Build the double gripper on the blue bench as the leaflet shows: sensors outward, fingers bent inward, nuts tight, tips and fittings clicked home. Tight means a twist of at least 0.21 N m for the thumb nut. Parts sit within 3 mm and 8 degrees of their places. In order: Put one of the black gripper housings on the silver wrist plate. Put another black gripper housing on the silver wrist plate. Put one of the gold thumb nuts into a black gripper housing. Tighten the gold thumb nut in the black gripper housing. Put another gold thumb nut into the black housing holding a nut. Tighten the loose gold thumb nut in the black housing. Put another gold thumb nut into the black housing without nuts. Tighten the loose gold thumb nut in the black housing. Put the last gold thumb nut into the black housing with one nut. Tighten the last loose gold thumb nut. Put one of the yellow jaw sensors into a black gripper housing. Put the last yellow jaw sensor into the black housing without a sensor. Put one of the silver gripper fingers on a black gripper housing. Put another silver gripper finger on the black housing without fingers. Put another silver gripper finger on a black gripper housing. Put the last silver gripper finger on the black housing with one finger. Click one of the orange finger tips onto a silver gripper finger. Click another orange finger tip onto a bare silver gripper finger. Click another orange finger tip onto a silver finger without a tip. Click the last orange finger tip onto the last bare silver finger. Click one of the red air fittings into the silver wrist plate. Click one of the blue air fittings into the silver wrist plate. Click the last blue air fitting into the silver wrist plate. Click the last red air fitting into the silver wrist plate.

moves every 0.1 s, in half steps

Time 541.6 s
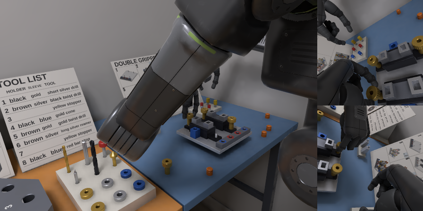C521 R548569479500600500403500477021t515522624i515573625m506544574r490540566l478539560e630533441 L524583441499600501449501414005t503468625i527441625m507455569r490458562l479460556e484550349

Lt496497500i504502500
Lt495500500i505499500
Lt496501500i504498500
Lt502505500i499494500
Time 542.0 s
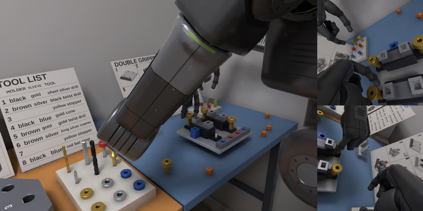C521 R548569479500600500403500477021t515522624i515573625m506544574r490540566l478539560e630533441 L524583441499600501449501414006t497468625i532440626m507455569r490458562l479460556e484550349

Lt509508500i491492500
Lt515508500i485492500
Lt515506499i486495500
Lt510497499i493503499
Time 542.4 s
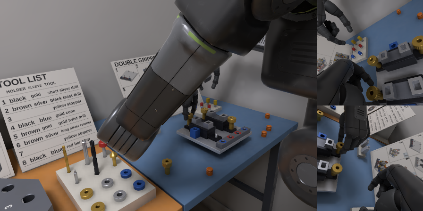C521 R548569479500600500403500477021t515522624i515573625m506544574r490540566l478539560e630533441 L524583441499600501449501414018t514476625i516431626m507455569r490458562l479460556e484550349

Lt504487497i499514497
Lt501480495i502521495
Lt497480495i503520495
Li503519494
